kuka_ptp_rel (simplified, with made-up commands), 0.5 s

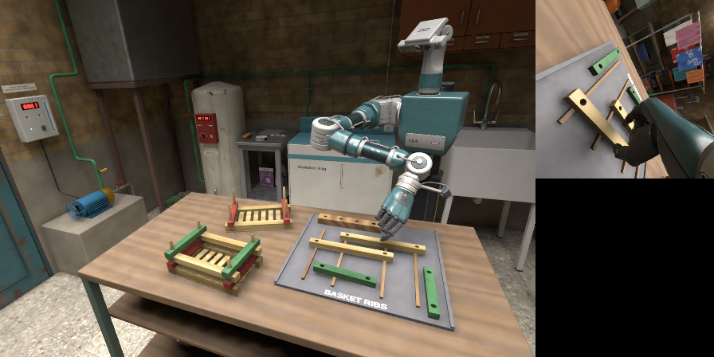R joints 86 17 -103 109 40 -94 72, 512 22 925, 11 -42 -90, 96 26 0, 21, tips 15 22 124, 15 72 126, 6 43 74, -10 40 66, -22 39 59. Torso joints 706. Base. Camera 1298 237 1427, -71 -60 -38, -62 78 -6

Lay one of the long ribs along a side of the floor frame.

PTP_REL {A1 -2.30, A2 0.32, A3 -1.84, A4 -0.73, A5 -3.49, A6 1.34, A7 1.12}
GRIP(20.9)
